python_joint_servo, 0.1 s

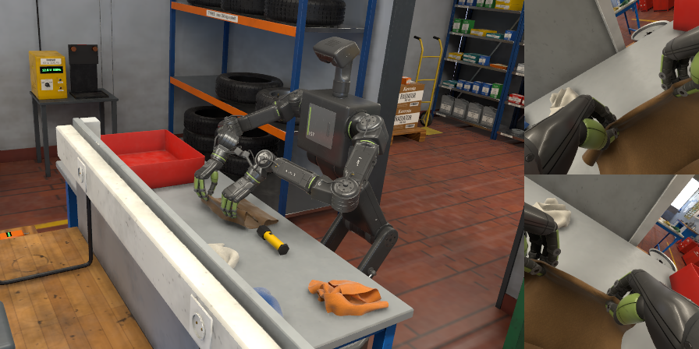R joints 58 33 -68 104 37 -72 65, 532 -73 899, 0 18 -98, 100 6 1, 0, tips 16 47 121, 23 57 126, 4 57 124, -12 52 122, -28 55 109. L joints 58 33 -68 107 34 -78 73, 520 73 900, 1 -18 -98, -100 -5 0, 0, tips 17 -43 123, 23 -56 126, 4 -54 124, -12 -50 121, -28 -52 109. Torso joints 431. Base. Camera 1341 1493 1670, -52 -78 -36, -85 53 8
right.servo_j([1.017, 0.584, -1.182, 1.807, 0.644, -1.262, 1.136])
right.gripper.move(0.000)
right.move_thumb(0.016, 0.047, 0.121)
right.move_index(0.023, 0.057, 0.126)
right.move_middle(0.004, 0.057, 0.124)
right.move_ring(-0.012, 0.052, 0.122)
right.move_little(-0.028, 0.055, 0.109)
left.servo_j([1.012, 0.575, -1.195, 1.862, 0.585, -1.361, 1.280])
left.gripper.move(0.000)
left.move_thumb(0.017, -0.043, 0.123)
left.move_index(0.023, -0.056, 0.126)
left.move_middle(0.004, -0.054, 0.124)
left.move_ring(-0.012, -0.050, 0.121)
left.move_little(-0.028, -0.052, 0.109)
torso.move(0.431)
base.move(0.000, 0.000, 0.000)

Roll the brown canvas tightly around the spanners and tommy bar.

right.servo_j([1.027, 0.598, -1.169, 1.854, 0.657, -1.300, 1.147])
right.move_thumb(0.018, 0.065, 0.112)
right.move_index(0.020, 0.040, 0.119)
right.move_middle(0.004, 0.053, 0.122)
right.move_little(-0.028, 0.054, 0.109)
left.servo_j([1.023, 0.584, -1.182, 1.906, 0.605, -1.402, 1.290])
left.move_thumb(0.019, -0.066, 0.111)
left.move_index(0.020, -0.038, 0.119)
left.move_middle(0.004, -0.050, 0.122)
